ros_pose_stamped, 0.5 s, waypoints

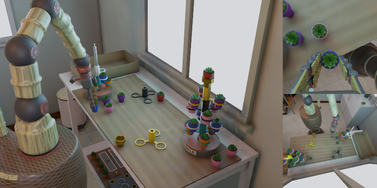R 490 160 92, 9 -10 -99, -72 -69 0, 47. Base. Camera -475 -963 992, 68 54 -50, 62 -79 -2
pose: {position: {x: 0.4899, y: 0.1602, z: 0.0924}, orientation: {x: 0.918, y: -0.391, z: 0.060, w: 0.028}}
gripper: {position: 0.0465}
base: {forward: 0.0000, left: 0.0000, turn_left: 0.000}

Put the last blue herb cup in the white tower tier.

pose: {position: {x: 0.5015, y: 0.3004, z: 0.1771}, orientation: {x: 0.873, y: -0.485, z: 0.035, w: 0.023}}
gripper: {position: 0.0447}
